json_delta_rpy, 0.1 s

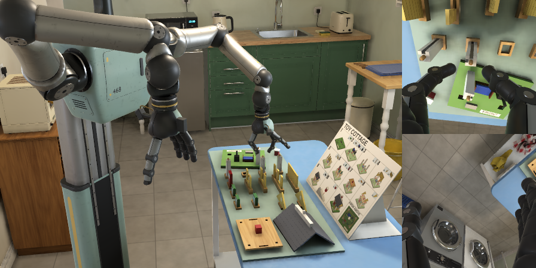R 496 -253 1242, 0 0 -100, 0 100 0, 126, tips 0 -75 145, 23 74 147, 0 74 147, -23 74 147. L 345 551 928, 5 4 -100, -75 -66 -6, 34, tips 0 27 145, 23 -102 129, 0 -25 147, -23 -101 131. Base. Camera 1115 -977 1722, -54 75 -39, 82 57 -3

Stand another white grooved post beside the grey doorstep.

{"left": {"position": {"x": -0.2, "y": -0.7, "z": -9.6}, "grip": 0.20}}
